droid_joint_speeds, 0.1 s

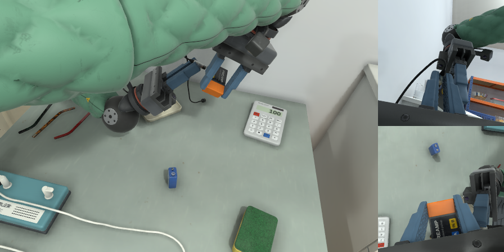R joints 79 16 -81 41 -89 105 -43, 990 -170 203, -40 6 -91, -85 36 39, 39. L joints 51 11 -77 66 -95 -63 143, 961 -116 221, 73 -22 65, -35 -93 8, 9. Torso joints 778. Camera 746 -542 533, 32 62 -72, 92 -38 9

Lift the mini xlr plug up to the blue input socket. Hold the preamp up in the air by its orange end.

[0.01, -0.04, 0.09, -0.15, 0.12, 0.05, -0.04, 0.73, 0.07, -0.05, -0.07, -0.16, -0.19, -0.16, 0.15, 1.00, 0.000]
